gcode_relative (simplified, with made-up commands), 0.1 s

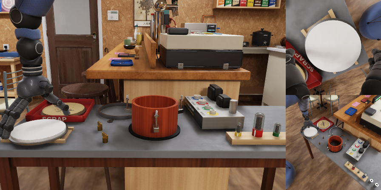R 487 -562 40, 0 0 -100, -40 92 0, 152, tips 0 -119 157, 15 117 161, -15 117 161. Base. Camera -358 -455 369, 82 -51 -27, -53 -85 1

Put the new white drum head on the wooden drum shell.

G91 G1 X0.4 Y-0.3 Z-5.9
